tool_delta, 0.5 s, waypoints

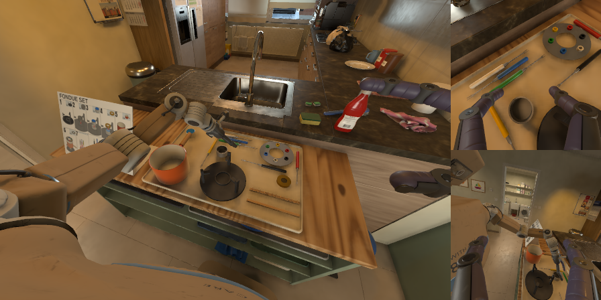R 173 98 139, -94 7 32, 31 -13 94, 126, tips 0 -74 146, 0 74 147. L 13 488 549, 49 80 35, 58 0 -82, 78, tips 0 48 147, 0 -46 147. Base. Head 22 45. Camera 585, 0 71 70, 100 0 0

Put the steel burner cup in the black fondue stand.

R500500500500500500500 L459486501489500513501t500501500i500500500 B500500500 E500499
